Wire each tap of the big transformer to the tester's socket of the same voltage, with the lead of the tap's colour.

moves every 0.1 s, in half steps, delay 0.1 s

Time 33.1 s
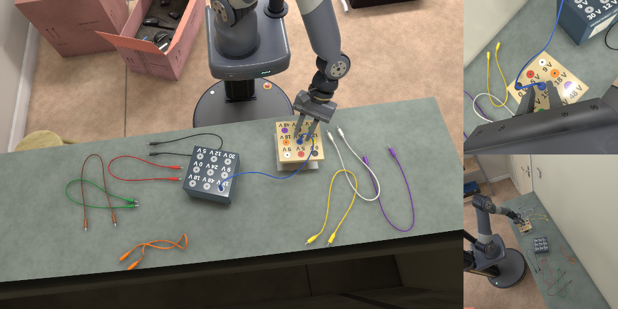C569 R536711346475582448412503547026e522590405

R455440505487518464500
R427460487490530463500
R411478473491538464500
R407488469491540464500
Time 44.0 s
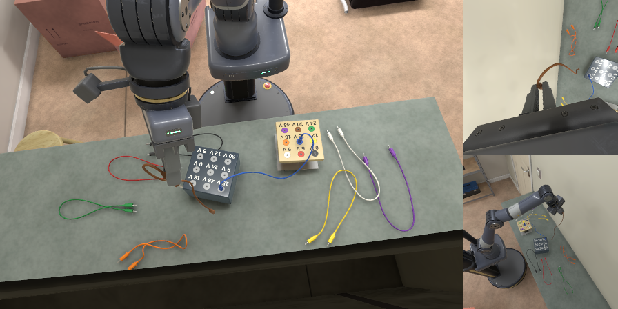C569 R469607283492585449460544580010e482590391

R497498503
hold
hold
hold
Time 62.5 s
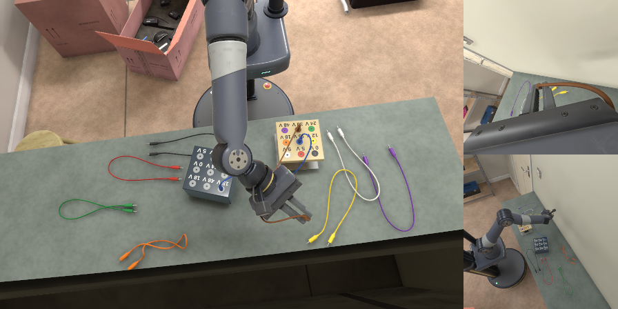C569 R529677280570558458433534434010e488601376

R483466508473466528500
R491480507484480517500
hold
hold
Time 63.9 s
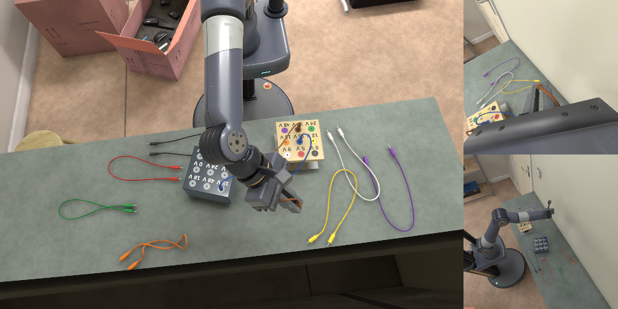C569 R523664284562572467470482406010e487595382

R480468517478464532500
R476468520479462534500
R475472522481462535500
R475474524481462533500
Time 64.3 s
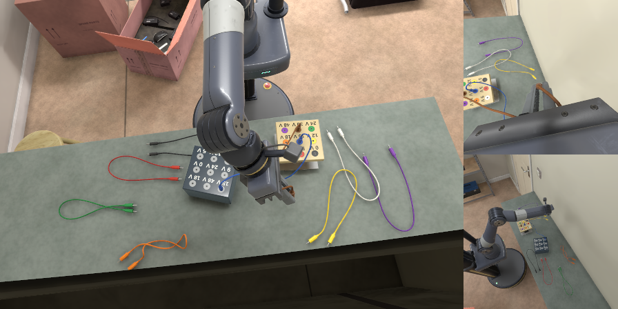C569 R518658288551581470505463407010e487592386

R472476525485462535500
R467478527487460536500
R466486529491460535500
R463488530495458537500
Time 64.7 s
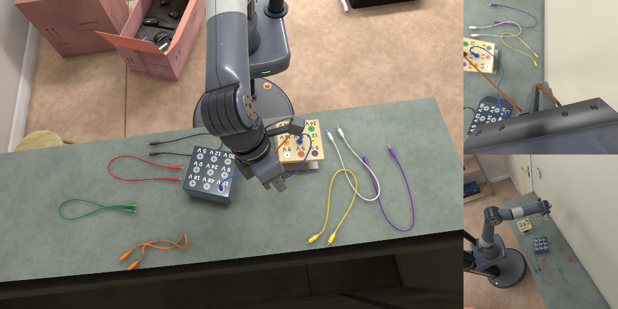C569 R513654294538589474541459418010e488589391

R461492529497458538500
R461494529500458537500
R461502531506456537500
R459508530511456535500
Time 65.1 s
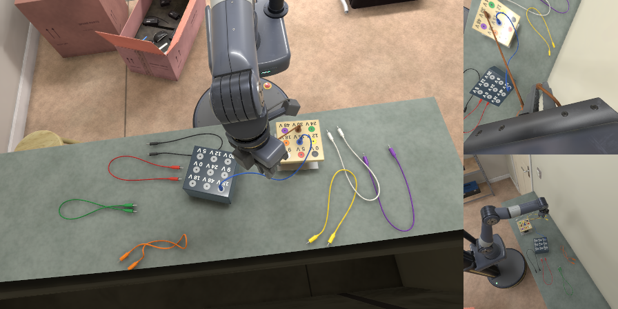C569 R506655301520596481573473437010e489588395

R457518536517456531500
R452528542522458525500
R444552550531470513500
R440578559539484501500
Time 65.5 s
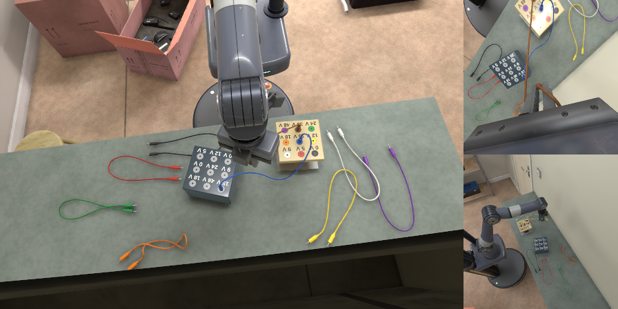C569 R497661310503600498592497461010e490588394

R444596561542498488500
R450602557542510479500
R454608552542516477500
R461606546539514480500
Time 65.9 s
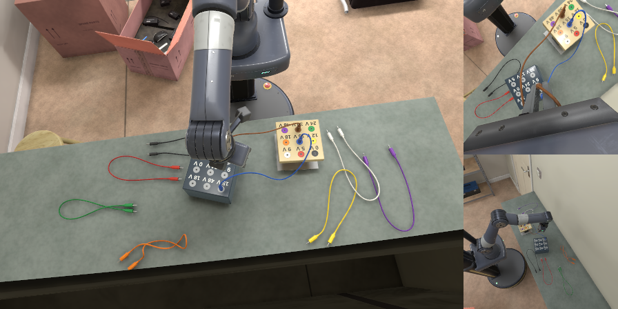C569 R485682322514595529592499460010e484594384

R471602538533510484500
R480592526527506488500
R489570515518504493500
R498544506508502497500
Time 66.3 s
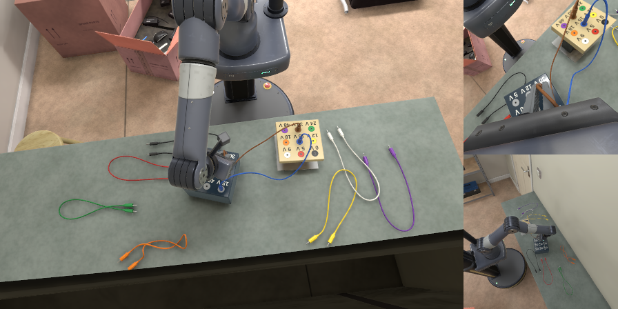C569 R479704329527582550589499454010e476608370

R501522503503500499500
hold
hold
hold
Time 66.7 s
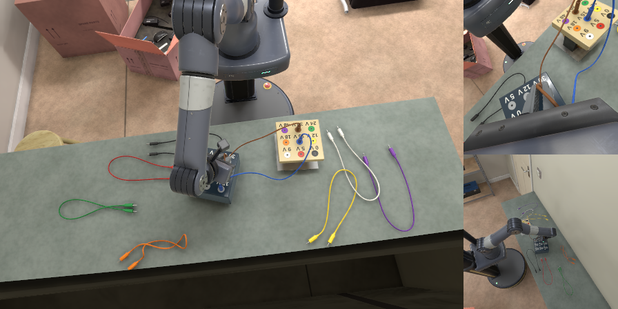C569 R480708329528581552589499453010e475613366

hold
R494502504496502505500
R489504506491502507500
R487506510488502508500
R488510508488502508500
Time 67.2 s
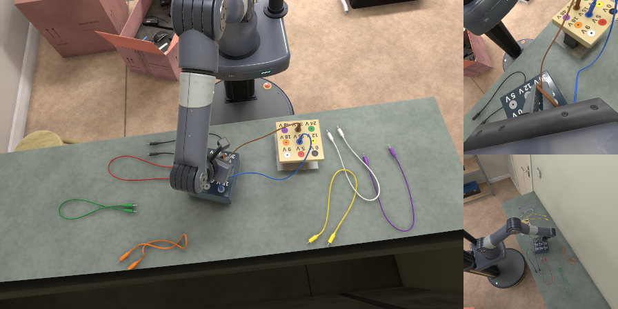C569 R478709329526583549588500453010e475611368

R494512504493502506500
R502514501497502503500
R514510497
R524502495
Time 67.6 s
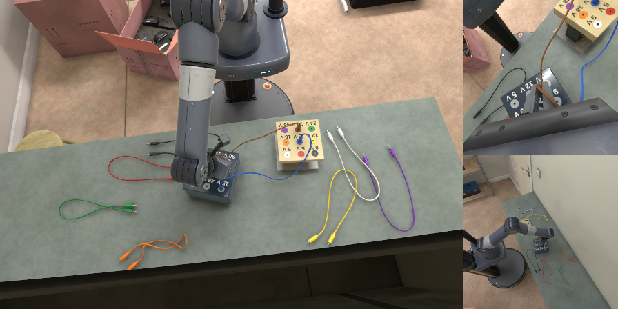C569 R477712330523587543587501451010e475609369

R529500493
R530500491
R529498493
R527498494
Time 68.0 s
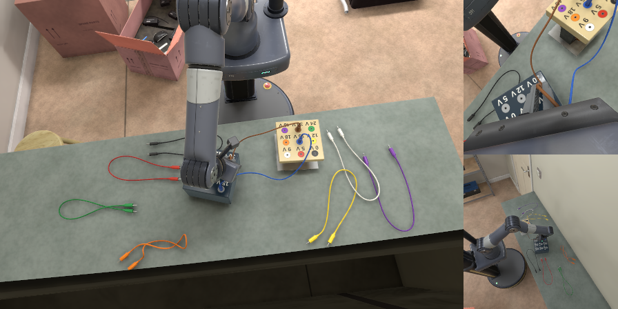C569 R483713328523587543587501451010e478610368

R519498495
R510498498
R497498503
R484498506
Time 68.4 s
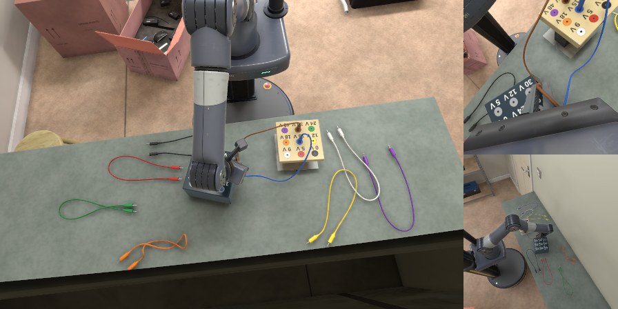C569 R487712327523587543587501451010e480610368

R476496510
R471496512
R471496512
R476498510
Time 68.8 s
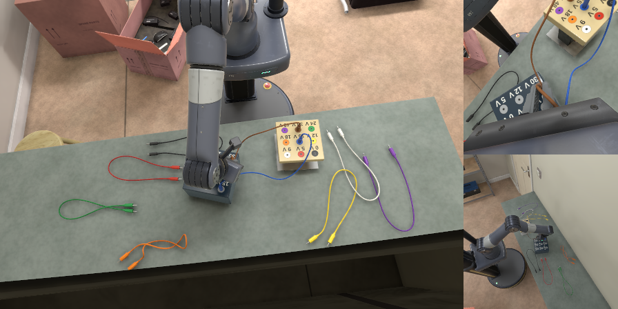C569 R483712328523587543587501451010e478609369

R486498507
hold
hold
hold
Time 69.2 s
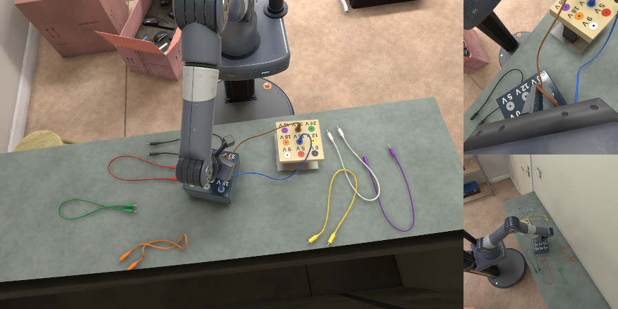C569 R480712329523587543587501451010e476609369

R497504501
R497508503
R497510503
R498510504
R498512504
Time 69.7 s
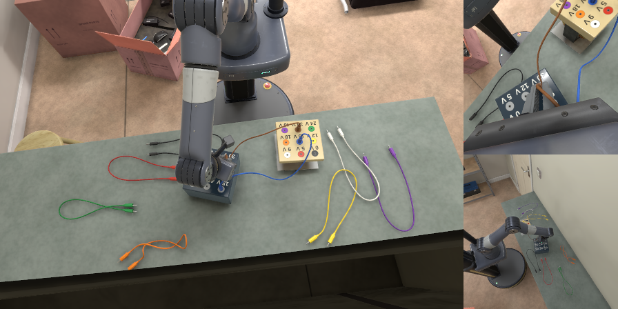C569 R479713329523587543587501451010e476610369

R498516504
hold
R495506502501498503500
hold
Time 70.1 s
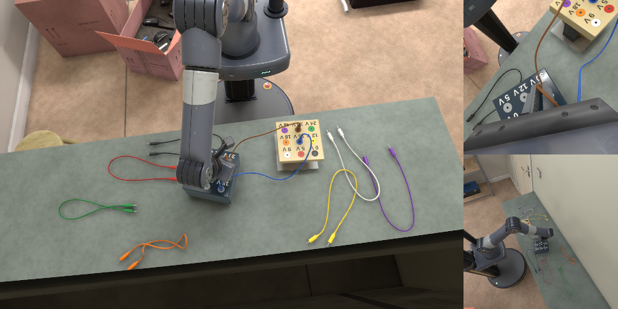C569 R480715329524587543587500451010e476610368

hold
R497494503499500502500
R499484502
R508474501499500506500
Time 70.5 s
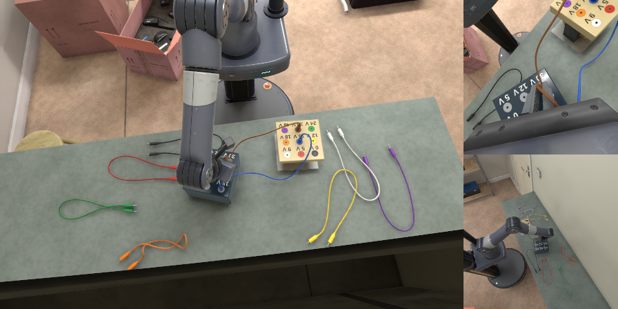C569 R480715329524587544587501452010e476611368

R519468502499500513500
R534468501500500522500
R548470501501500529500
R558484503499500532500
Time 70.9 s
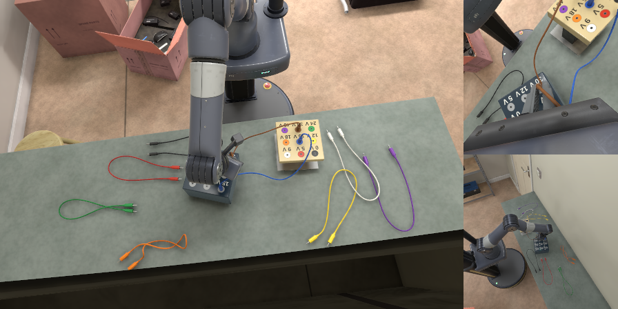C569 R484709329515589543587509451010e481606371

R563500505499500534500
R563510505499500534500
R559514503497498532500
R546512504499500523500
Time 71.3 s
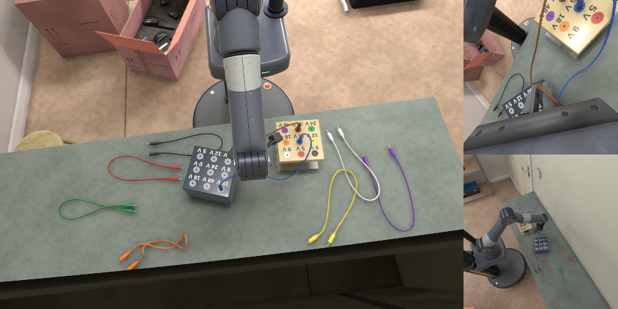C569 R497708330491590543582531452010e494605372

R532506503500500515500
R514502502499500506500
R501500503
R480496502499500493500
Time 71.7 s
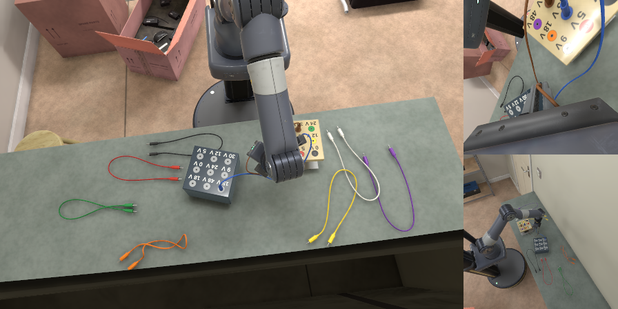C569 R505710330479588542577541452010e502608371

R461494501500500485500
R445492501500500478500
R440492498502500475500
R440490498502500475500
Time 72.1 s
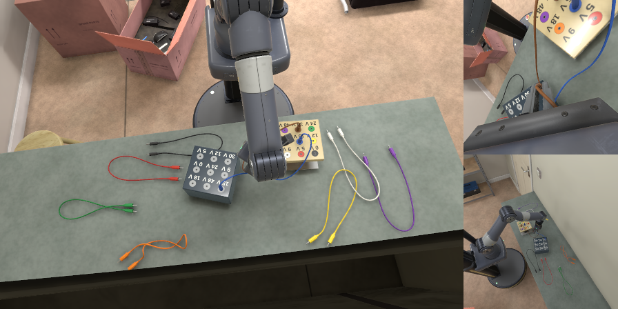C569 R498709330488590542581533452010e496606372

R446492499501500477500
R459496500500500478500
R469500502500500478500
R473500502500500478500
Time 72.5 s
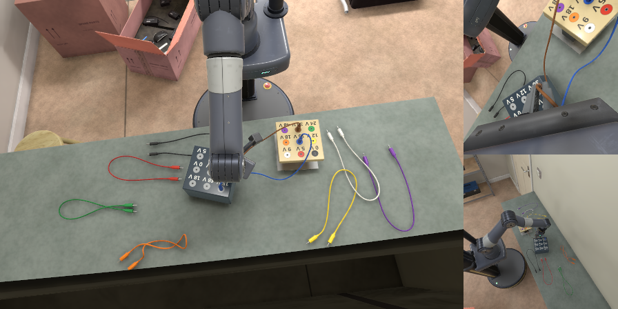C569 R486708329505590543586518452010e485605371

R476500501500500478500
R478500501501500483500
R480500502501498487500
R488498502
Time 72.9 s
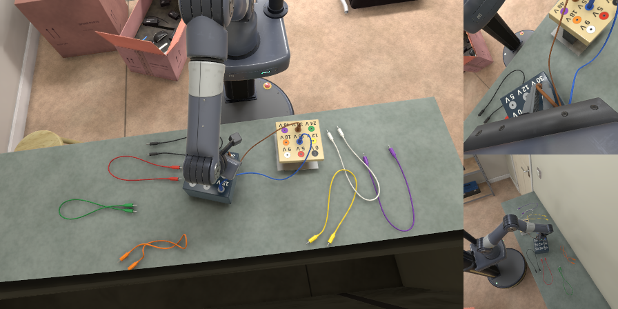C569 R481708329519588544588505452010e478607371

hold
hold
hold
hold
R501510503499498497500
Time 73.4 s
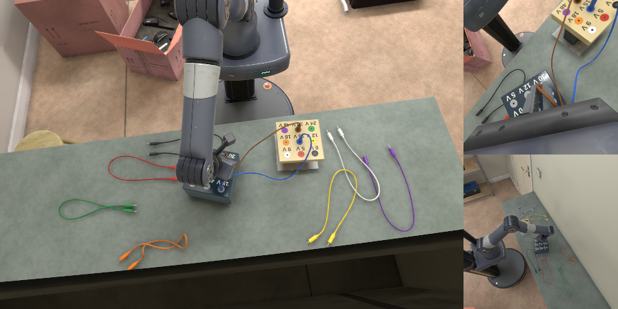C569 R480708329521587544588503453010e477608370

R501518503499496497500
R500522504499496497500
R501518503499496497500
R499514502
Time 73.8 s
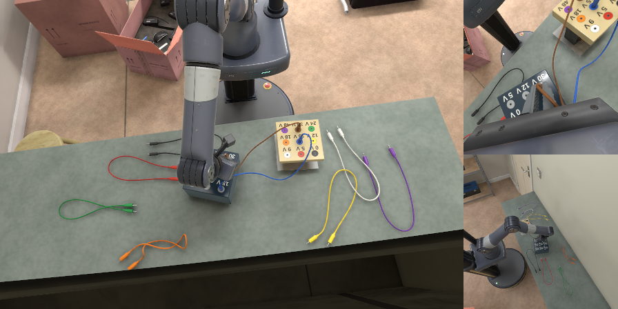C569 R480711329521587544589501455010e477609369

R499512502
R499510502
R499510502
hold
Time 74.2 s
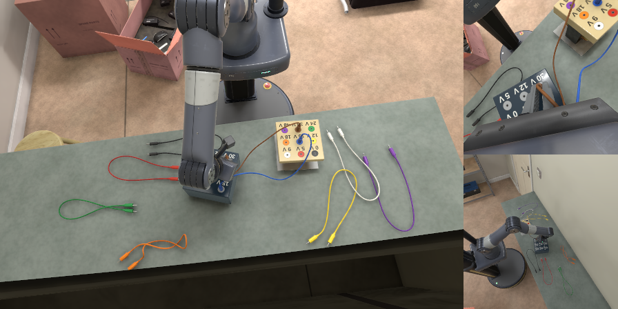C569 R480714329522587545590500456010e477611368

hold
hold
R501512503
R501518503
R499522502
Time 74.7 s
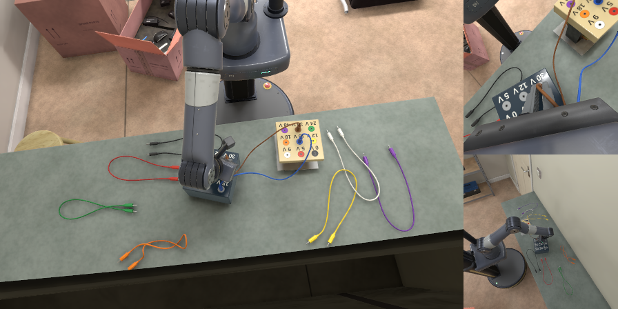C569 R480715329522587545590500456010e476611367

R499526502
R499524502
hold
hold
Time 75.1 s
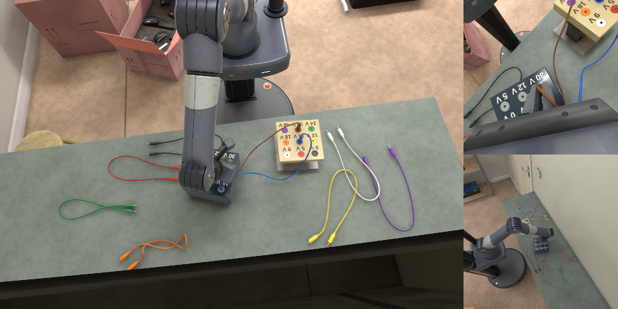C569 R480716329522586546590500456010e476613366

R501510503
R501502503497500503510
R501500503497500503505
R499498502497500501500
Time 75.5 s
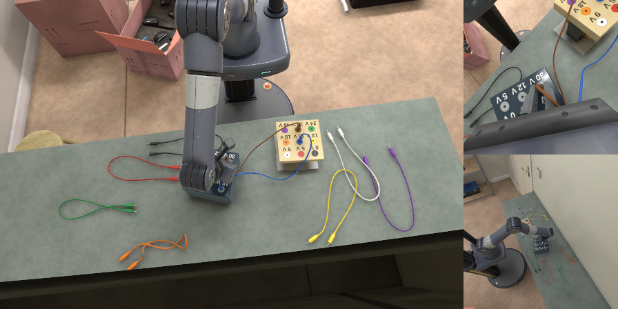C569 R480717329521587545590501456019e476612367

hold
R499496502
R499492502
R499490502
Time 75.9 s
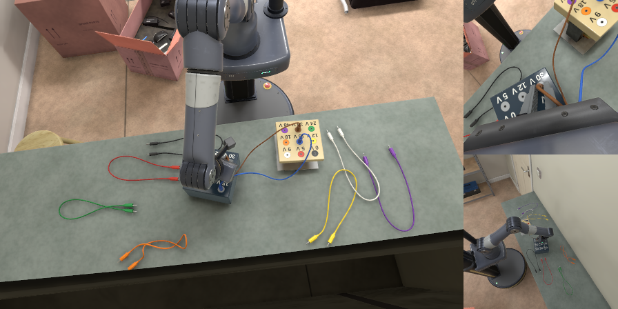C569 R480716329521587544590501456015e477611367

R499492502
hold
hold
R499500502500500500485
hold
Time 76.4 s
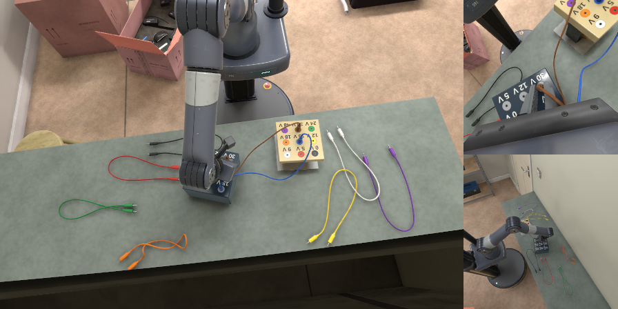C569 R480715329521587544590501456015e477611368

hold
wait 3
R499504502
R499510502
R499514502
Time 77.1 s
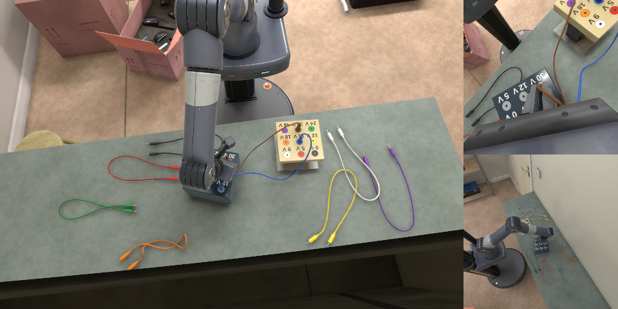C569 R480715329521587544590501456010e477611368

R499518502
R499520502
hold
hold
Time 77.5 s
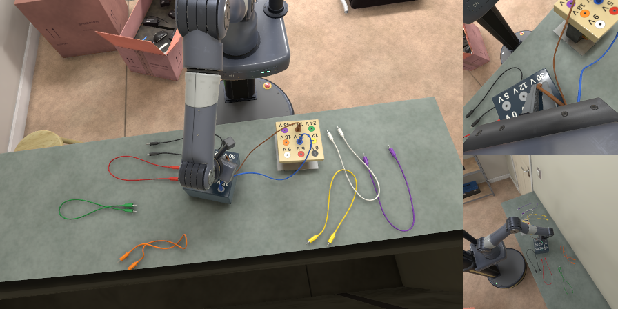C569 R480715329522587545590501456010e476612367

R501508503
R501500503
R501498503
hold
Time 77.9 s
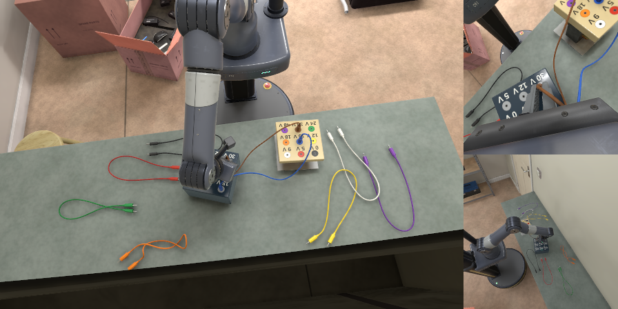C569 R480715329521587545590501456010e477611368

hold
R499498502498500499516
hold
hold
hold
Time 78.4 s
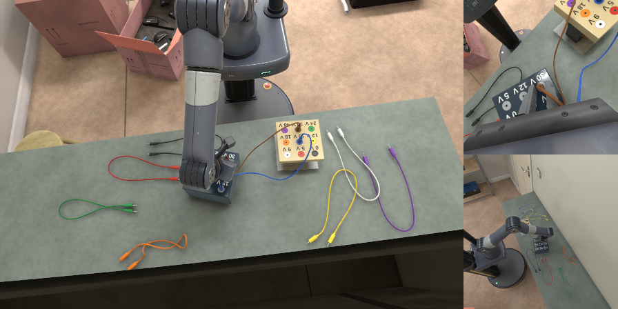C569 R480715329521587544590500456025e477611368

R499488497
R495470491501502503500
R495450485501510509500
R501432483501522518500
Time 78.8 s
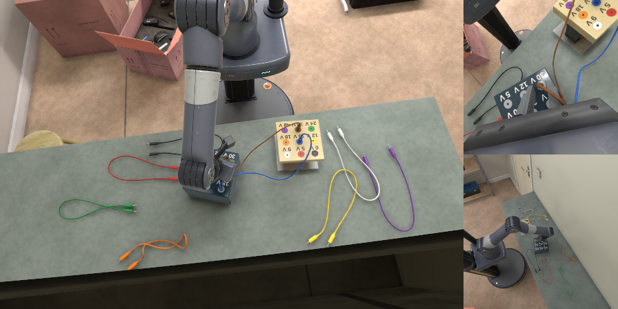C569 R479712328521587544589501455026e477610368

R521424492502532527500
R550430506502538531500
R571446517504538532500
R581460524503540534500
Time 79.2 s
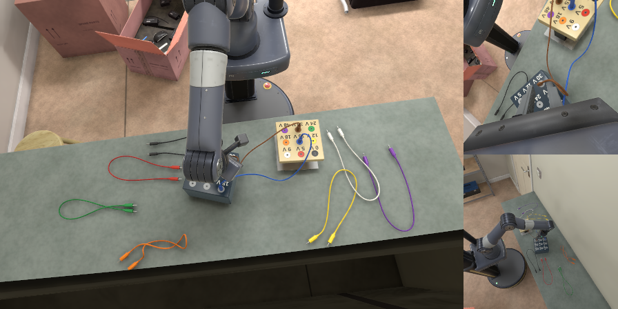C569 R484697326514590541576517437026e482602375

R586472528503540534500
R590478529504540532500
R587486530504540532500
R589490531503542534500
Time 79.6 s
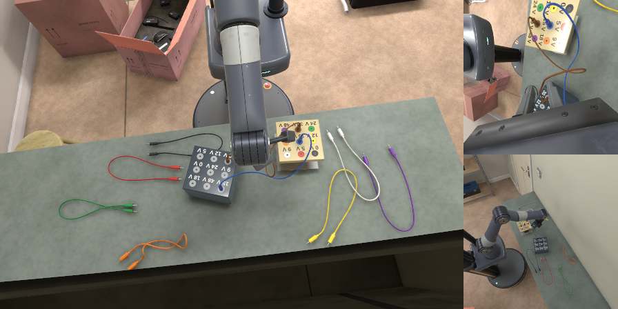C569 R503691332502591541547535419026e493597381

R587494530503540534500
R590496529501540533500
R590498529502540531500
R587500530504540532500
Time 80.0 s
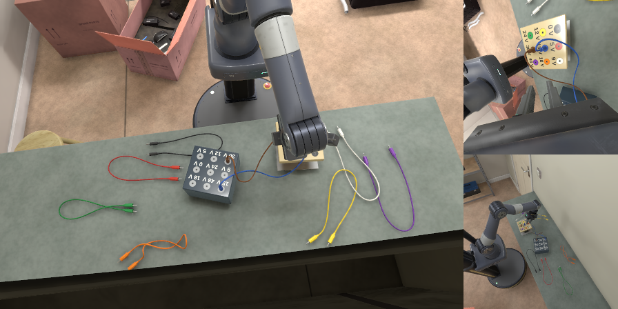C569 R523689338490590543510544411026e505597383

R587506530503540534500
R587514530503540534500
R585522530504540532500
R583530529504542532500
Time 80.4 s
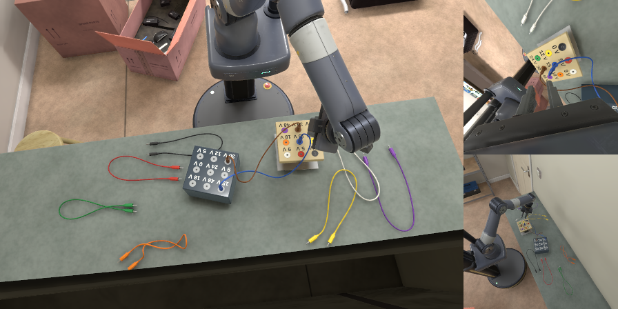C569 R542691344481585549472543414026e518603382

R578540527501542533500
R570550525501540533500
R562562524504540532500
R552570520504540532500
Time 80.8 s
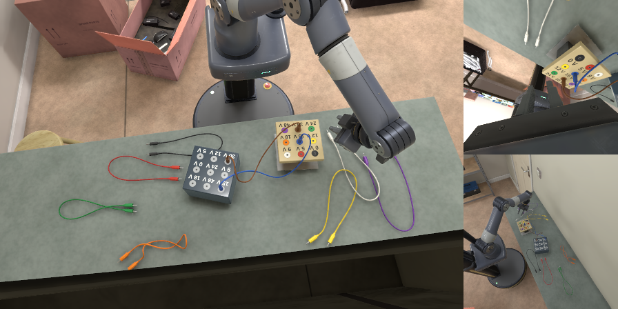C569 R560699350476579557437532429026e531615377

R547578518501540533500
R543580516501540533500
R539580516502538531500
R531576513502534527500
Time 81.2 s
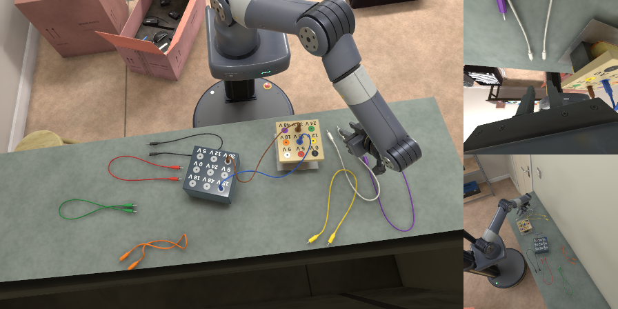C569 R572716354475571566413513452026e540633372

R522564509501524518500
R511550505501512509500
R503530503499504502500
hold
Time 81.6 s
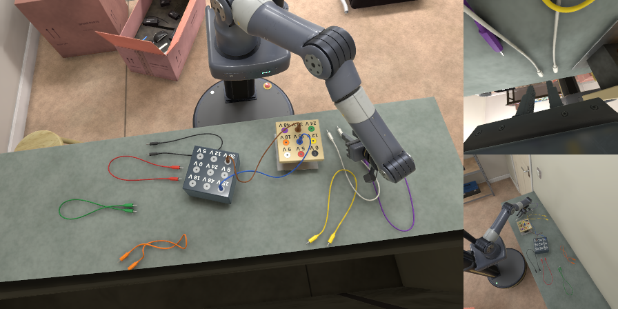C569 R577731355477566571405500469026e544649369

hold
R497498501500500500500
hold
hold
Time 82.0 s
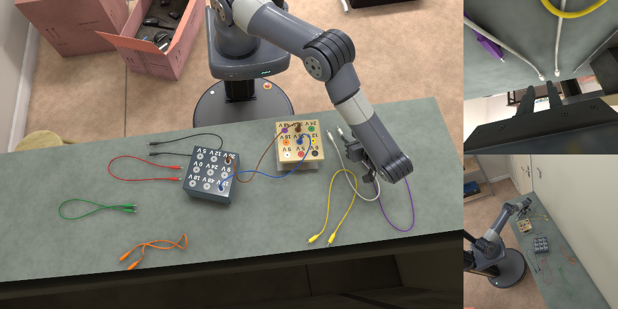C569 R577732356477566571405500469026e544650369

hold
hold
R497498501
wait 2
R491506516500498500500
R485514531499496502500
R484522532499494502500
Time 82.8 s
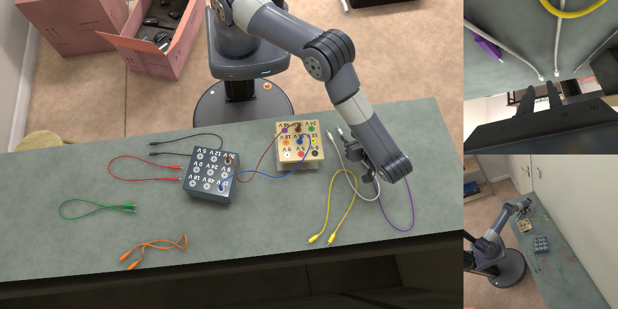C569 R576733357477566571405500469026e544649369

R487528525
R492526514
R495520507
hold
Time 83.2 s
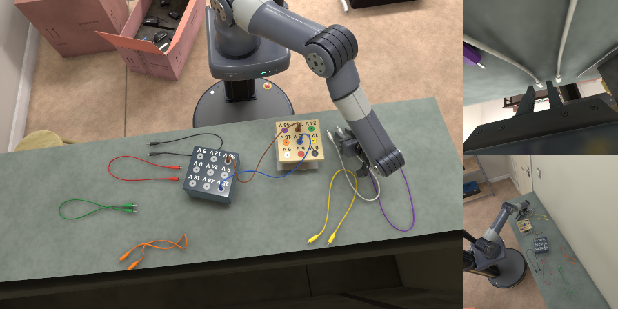C569 R574739362474566570406499466026e546648370

hold
R499500502498498499474
hold
R499500502500500500500
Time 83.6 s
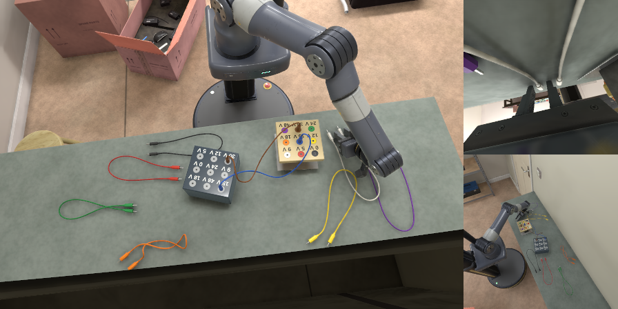C569 R574740362474566570406499466025e546649370

hold
hold
hold
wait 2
R498482499498500499500
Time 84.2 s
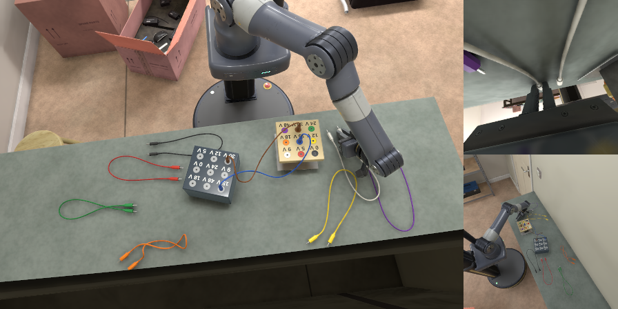C569 R574740362474566570406499466010e546649370

R498458495
R498428484495496496500
R497408471492492492500
R498396460489490491500
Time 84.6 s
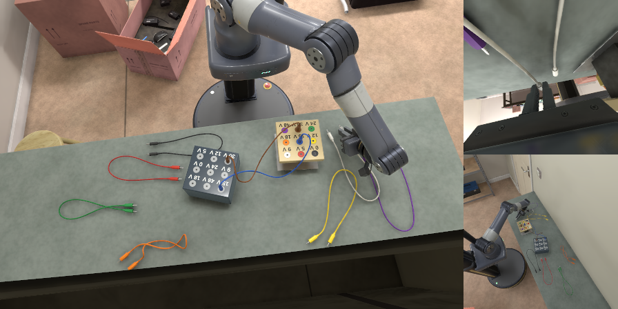C569 R574732360474568569406500465010e544642371

R496390453486490487500
R496390453486490487500
R497390451484490487500
R497388451482490486500
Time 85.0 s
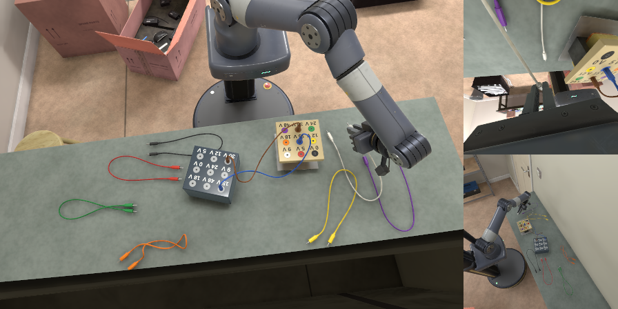C569 R574709350476577560409504458010e539628374

R496386453481490483500
R495388455477490482500
R496388457476490481500
R498388464474490480500
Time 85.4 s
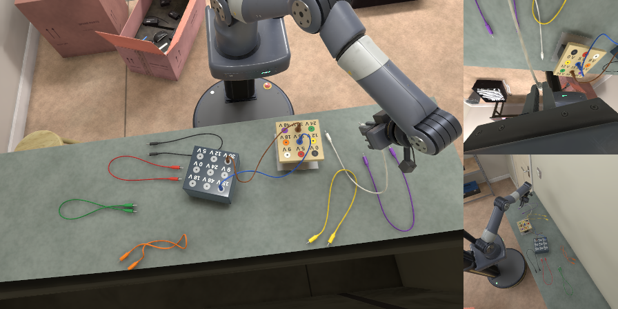C569 R573684339482587545414508450010e533616378

R499382467470490479500
R498382473468492478500
R499380478466492477500
R498378484466490477500
